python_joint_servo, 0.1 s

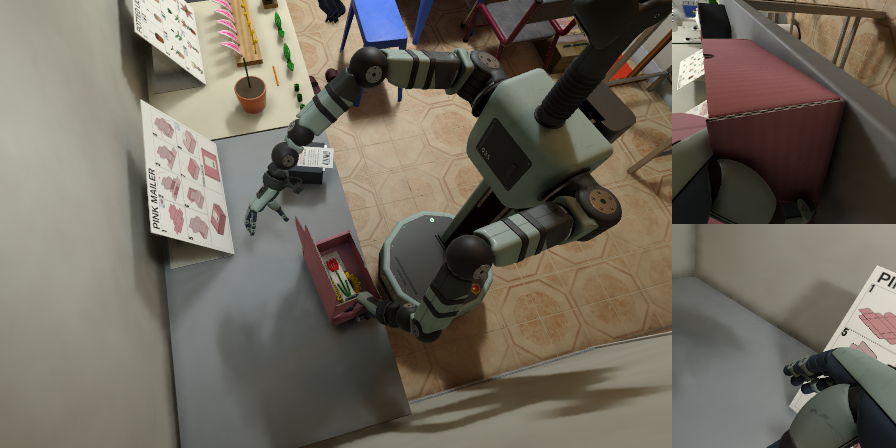R joints 108 18 19 64 -10 -12 -1, 690 -164 161, 2 50 -87, 100 -3 0, 81, tips 13 -10 103, 18 89 104, 3 89 105, -11 90 102. L joints 96 -7 -23 82 -58 25 -98, 565 131 22, 63 1 -77, 1 100 3, 18, tips 13 -22 104, 18 -52 106, 4 -53 106, -11 -52 102. Torso joints 778. Base. Camera 752 297 1161, -21 -35 -91, -90 43 4
right.servo_j([1.887, 0.320, 0.327, 1.109, -0.183, -0.218, -0.023])
right.gripper.move(0.081)
right.move_thumb(0.013, -0.010, 0.103)
right.move_index(0.018, 0.089, 0.104)
right.move_middle(0.003, 0.089, 0.105)
right.move_ring(-0.011, 0.090, 0.102)
left.servo_j([1.683, -0.115, -0.404, 1.429, -1.007, 0.440, -1.714])
left.gripper.move(0.018)
left.move_thumb(0.013, -0.022, 0.104)
left.move_index(0.018, -0.052, 0.106)
left.move_middle(0.004, -0.053, 0.106)
left.move_ring(-0.011, -0.052, 0.102)
torso.move(0.778)
base.move(0.000, 0.000, 0.000)

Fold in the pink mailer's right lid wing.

right.servo_j([1.861, 0.306, 0.349, 1.100, -0.188, -0.199, -0.008])
right.move_thumb(0.013, -0.011, 0.104)
right.move_middle(0.003, 0.090, 0.105)
left.servo_j([1.651, -0.105, -0.399, 1.408, -1.002, 0.469, -1.741])
left.gripper.move(0.014)
left.move_thumb(0.013, -0.021, 0.104)
left.move_index(0.018, -0.046, 0.106)
left.move_middle(0.004, -0.047, 0.106)
left.move_ring(-0.011, -0.046, 0.102)
